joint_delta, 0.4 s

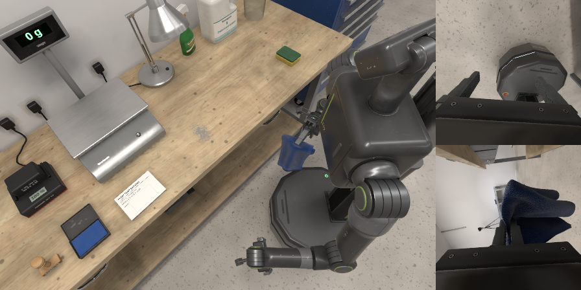R joints -59 2 139 92 -62 -1, 192 -109 775, 62 77 -16, -14 -9 -99, 8. L joints 0 15 91 26 -106 10, 331 297 513, -27 -17 -95, 17 -98 13, 110. Torso joints 566. Camera 444 473 1743, 8 -51 -85, -100 -2 -8

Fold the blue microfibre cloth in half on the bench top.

R502499498502499500496 L499500500500501500500 T496
